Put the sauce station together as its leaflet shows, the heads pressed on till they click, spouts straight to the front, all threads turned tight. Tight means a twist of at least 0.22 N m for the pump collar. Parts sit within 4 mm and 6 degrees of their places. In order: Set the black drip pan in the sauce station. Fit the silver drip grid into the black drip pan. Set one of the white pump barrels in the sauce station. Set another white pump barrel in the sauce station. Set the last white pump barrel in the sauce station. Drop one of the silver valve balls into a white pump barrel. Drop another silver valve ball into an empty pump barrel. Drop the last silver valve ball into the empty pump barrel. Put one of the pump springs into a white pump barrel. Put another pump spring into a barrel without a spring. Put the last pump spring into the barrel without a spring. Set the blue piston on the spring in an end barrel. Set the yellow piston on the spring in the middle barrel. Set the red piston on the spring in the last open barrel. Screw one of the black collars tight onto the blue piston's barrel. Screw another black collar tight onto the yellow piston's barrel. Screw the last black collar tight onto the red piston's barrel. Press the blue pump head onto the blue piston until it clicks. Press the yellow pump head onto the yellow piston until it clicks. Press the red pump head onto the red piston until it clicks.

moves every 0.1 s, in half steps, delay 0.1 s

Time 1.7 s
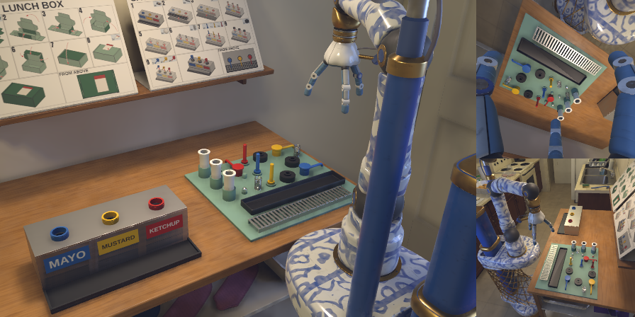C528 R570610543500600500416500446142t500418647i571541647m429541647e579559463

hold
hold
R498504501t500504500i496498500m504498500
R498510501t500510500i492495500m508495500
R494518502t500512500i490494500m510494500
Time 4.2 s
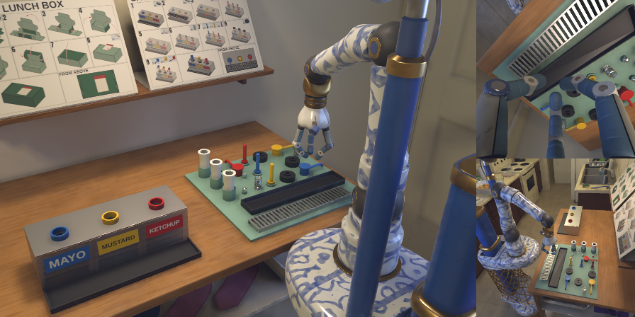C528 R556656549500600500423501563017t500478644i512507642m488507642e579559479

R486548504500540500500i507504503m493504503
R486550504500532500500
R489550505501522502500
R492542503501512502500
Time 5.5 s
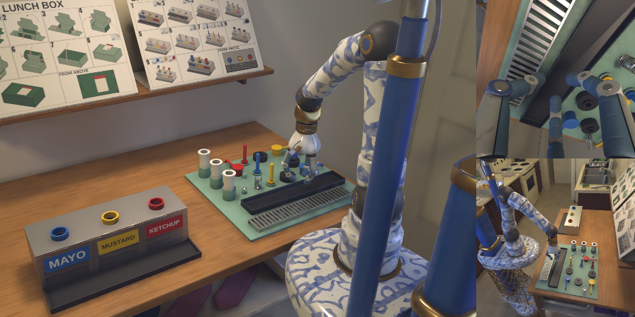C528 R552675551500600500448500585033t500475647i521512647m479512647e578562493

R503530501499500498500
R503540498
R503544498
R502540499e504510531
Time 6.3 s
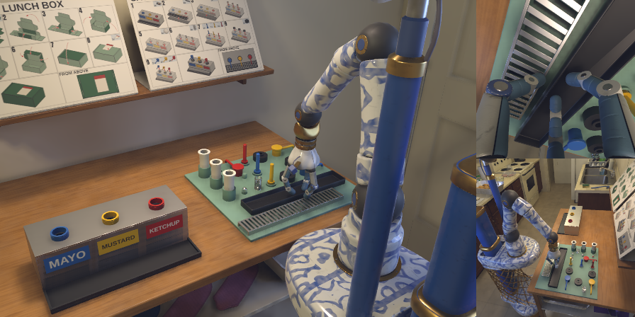C528 R553688550501600499448501585033t500476646i521512647m479512647e578565502

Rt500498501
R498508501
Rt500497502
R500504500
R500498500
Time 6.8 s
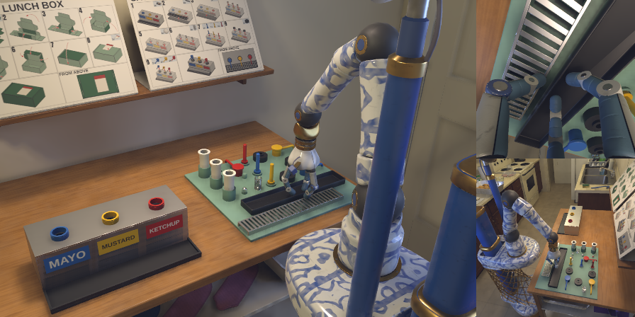C528 R553688550501600499448502585032t500476646i521512647m479512647e578565502

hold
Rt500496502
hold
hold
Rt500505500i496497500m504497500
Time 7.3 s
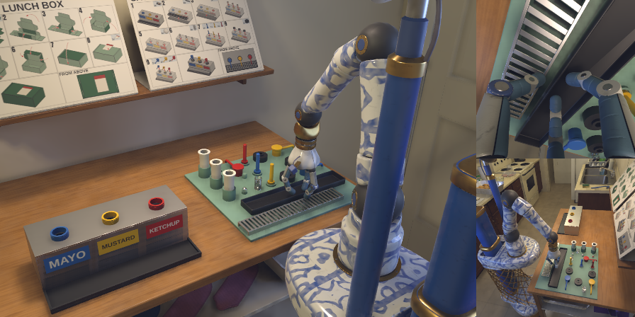C528 R553687550501600499448501585033t500475647i521512647m479512647e578565502

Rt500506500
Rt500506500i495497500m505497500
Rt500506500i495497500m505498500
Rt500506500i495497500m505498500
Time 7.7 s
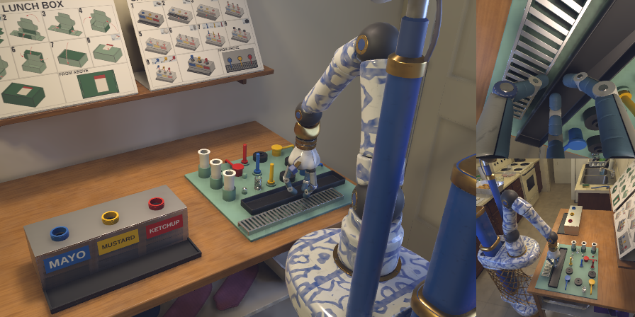C528 R553687550501600499448501585022t500481647i517509647m483509647e578565502

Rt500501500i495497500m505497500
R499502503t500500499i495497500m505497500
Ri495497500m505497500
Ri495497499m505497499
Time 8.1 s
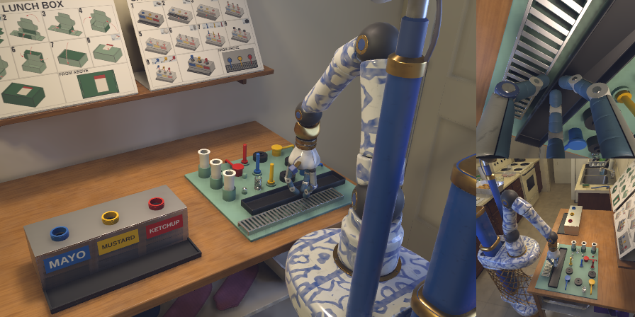C528 R553687550501600499448501585014t500481647i511506647m489507647e578565502

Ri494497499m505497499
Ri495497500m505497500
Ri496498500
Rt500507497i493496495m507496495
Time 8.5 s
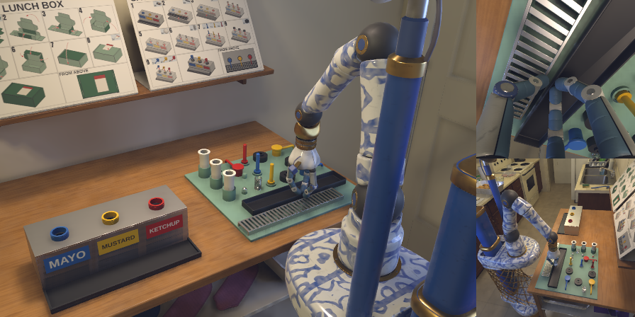C528 R553687550501600499448501585007t500481647i507504648m493504647e578565502

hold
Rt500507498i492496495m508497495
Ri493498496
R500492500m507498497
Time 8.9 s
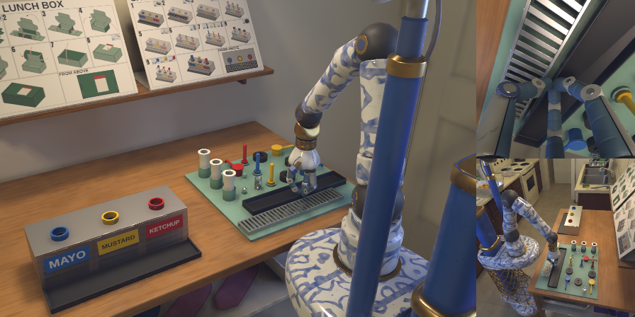C528 R553687550500600500448501585001t500487645i506501646m494501646e578565502

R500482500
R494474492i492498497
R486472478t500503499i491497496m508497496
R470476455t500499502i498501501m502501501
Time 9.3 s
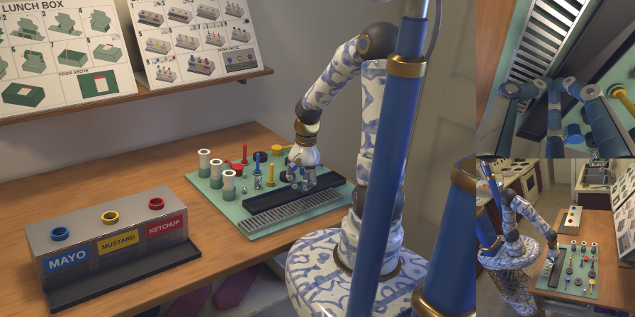C528 R552683549500600500448500585000t500488645i506501646m494501646e578563499

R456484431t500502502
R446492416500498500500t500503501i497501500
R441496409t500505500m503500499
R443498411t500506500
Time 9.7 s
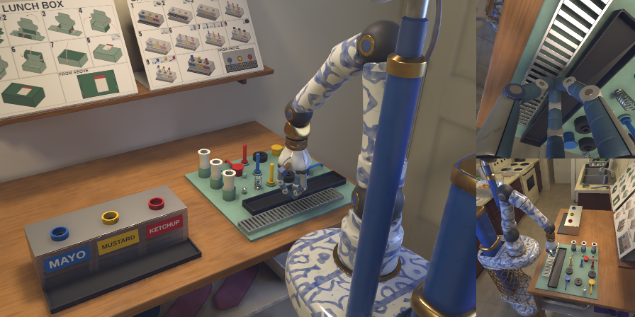C528 R542680534501600500447500585001t500489647i507503648m493503648e576561488

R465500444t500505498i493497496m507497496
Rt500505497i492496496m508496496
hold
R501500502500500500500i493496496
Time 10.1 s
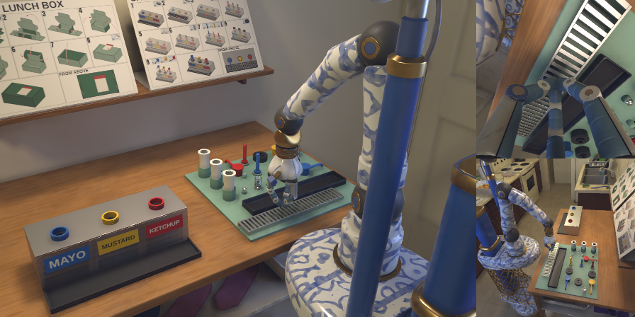C528 R536680525500600500447500585000t500492647i506503648m494503648e574560482

R503500508t500501499i496498497m504498497
R508500519t500494499i504503498m496503498
R517500539t500489500i511507499m489507499
R524502561t500489500i511507500m489507500
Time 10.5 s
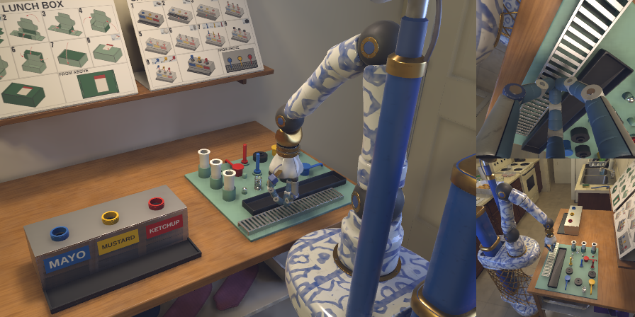C528 R537680527501600500447500585003t500488646i508504646m492504646e575560483

R530502581
R534502590
R535504588500500500500
R532508580
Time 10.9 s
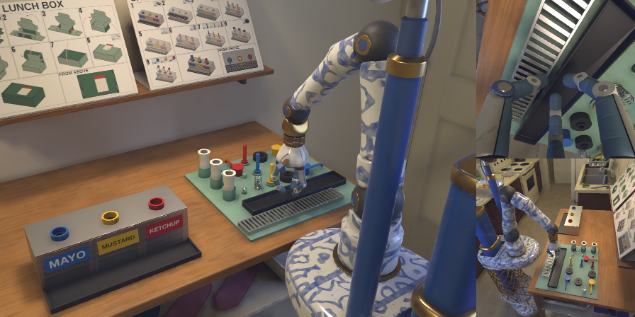C528 R544681544500600500447501585025t500479647i518510647m482510647e575562493

R525514563501500502500
R518520545
R510528525
R503536512
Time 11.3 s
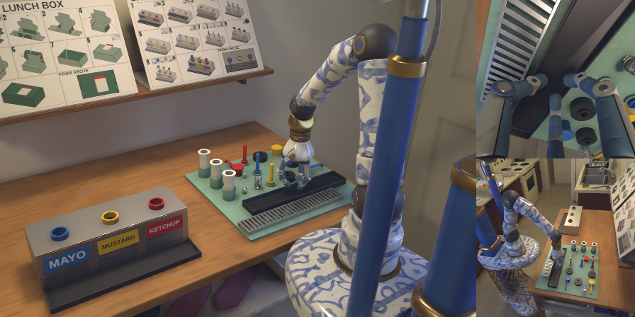C528 R549685556500600499447500585025t500479647i518510647m482510647e577565503

R496528508
R492512513
R488502518
R488502518
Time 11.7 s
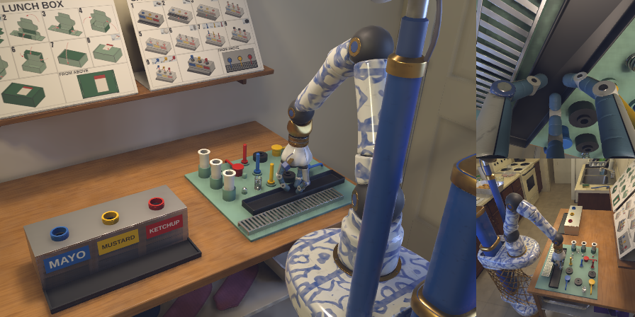C528 R548689559500600500447500585025t500479647i518509647m482510647e576568509

R490498517
R492494513i501502500m499502500
R496480505
R502466496
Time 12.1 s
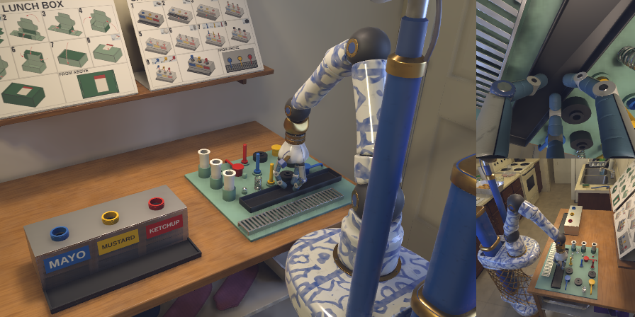C528 R546688562500600500447500585025t500479647i518510647m482510647e575569511

R512468482
R519478468
R521490467i500499500m500499500
R519496471
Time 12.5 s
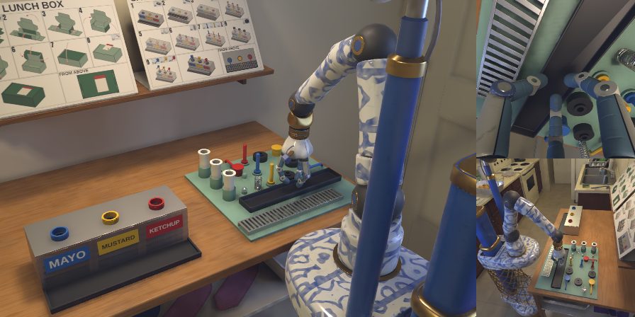C528 R549682557500600500447500585027t500479647i519511647m481511647e577566504

R510500483
hold
hold
R501506502
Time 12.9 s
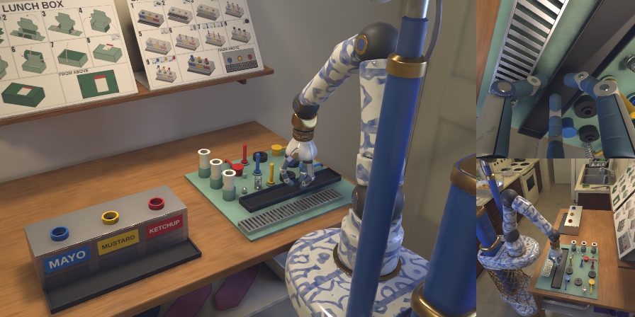C528 R551682554500600500447500585026t500479647i519510647m481510647e578564501

R501512502
R501522502499498498500
R499528503
R498526501500498500500
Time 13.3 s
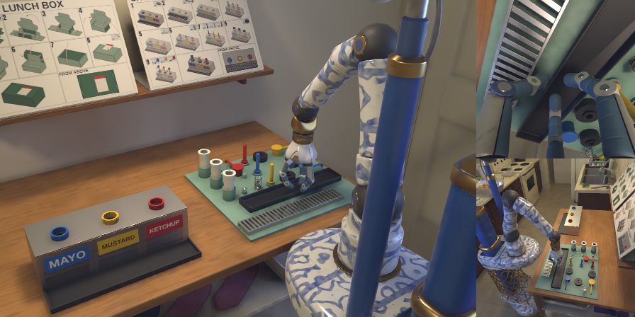C528 R551686555500600499446501584026t500479647i519510647m481510647e577565503

R500516500
R502508499
hold
hold
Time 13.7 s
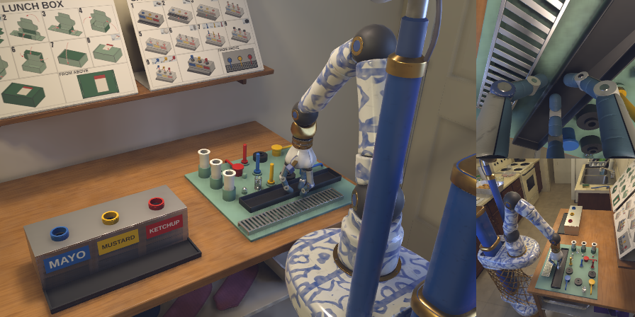C528 R551689555500600500446500584026t500479647i519510647m481510647e577566506

hold
Rt500505500i495498500m505498500
hold
Rt500505500i495498500m505498500
Rt500505500i495497500m505497500
Rt500505500i495497500m504497500
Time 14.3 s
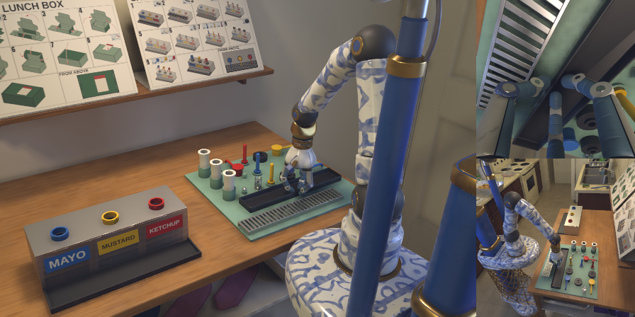C528 R551689555500600500446500584017t500484647i514508647m486508647e577566506

Rt500505500i495497500m505497500
Rt500499500i495497500m505497500
Ri495497500m505497500
Ri494496499m505497499
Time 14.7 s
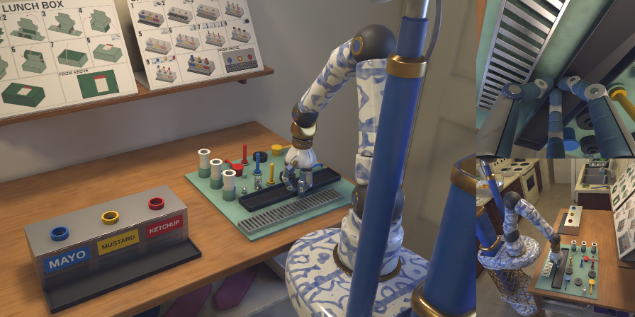C528 R551689555500600500446500584006t500488647i509506647m491505647e577566506

Rt500509496i490494494m509495494
Rt500524487i474485478m525486479
Rt500534476i463479460m537480461
R500494500t500535473i462478455m538478456
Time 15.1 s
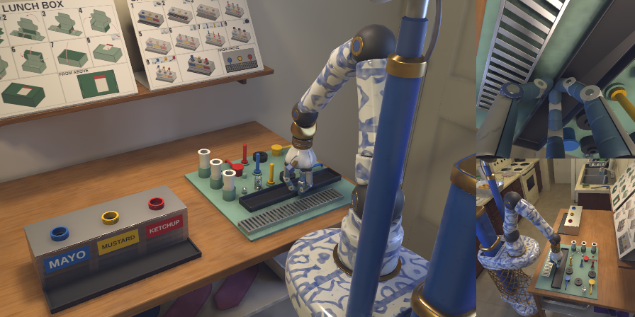C528 R551689555500600500446500584000t500489646i505503646m494503646e577567506

R500484500
R498472497
R496464491
R488464475
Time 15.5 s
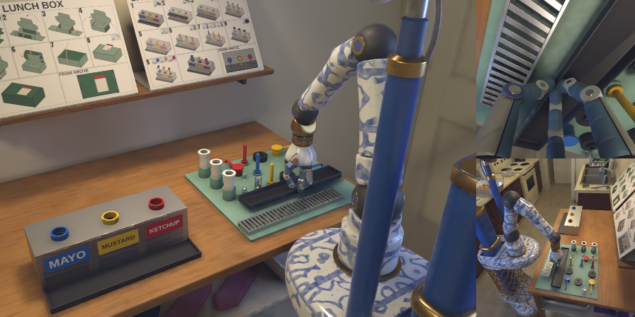C528 R551686554500600500446500584000t500491645i504503646m495503645e577565504

R474476450
R460488426
R451494413
R449498406
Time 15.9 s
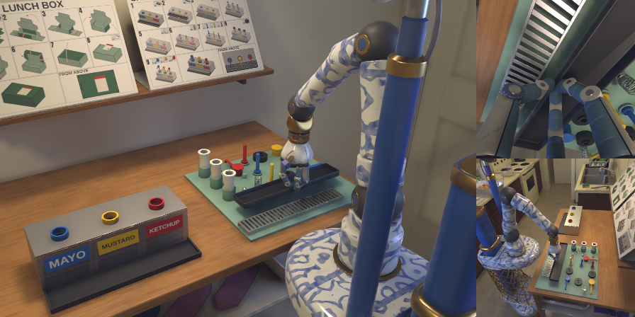C528 R545681545500600500446500584000t500491645i504503646m495503645e576562494

R449500402
R446498401
R446498406
R443498408498502501500
